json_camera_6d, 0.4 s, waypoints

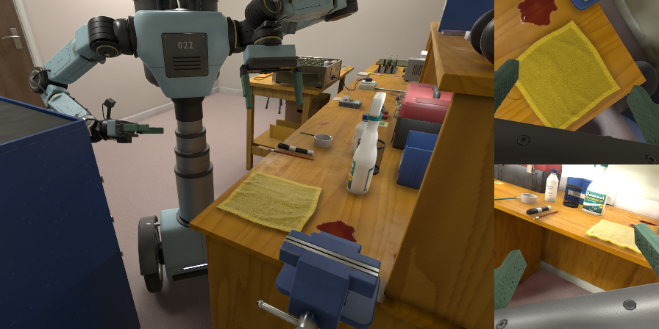R -303 -113 916, 100 1 -7, -7 5 -100, 110. L 63 -144 650, 12 99 1, -97 12 -23, 110. Camera 1209, 1 -88 -47
{"right": {"position": [-0.303, -0.113, 0.916], "rotation": [0.007, -0.999, -0.050, -0.075, 0.049, -0.996], "gripper": 0.110}, "left": {"position": [0.063, -0.144, 0.650], "rotation": [0.231, -0.015, -0.973, -0.966, 0.118, -0.231], "gripper": 0.110}}

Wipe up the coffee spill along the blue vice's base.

{"right": {"position": [-0.304, -0.026, 0.962], "rotation": [0.007, -0.999, -0.050, -0.075, 0.049, -0.996], "gripper": 0.110}, "left": {"position": [0.061, -0.057, 0.696], "rotation": [0.231, -0.016, -0.973, -0.966, 0.117, -0.231], "gripper": 0.110}}
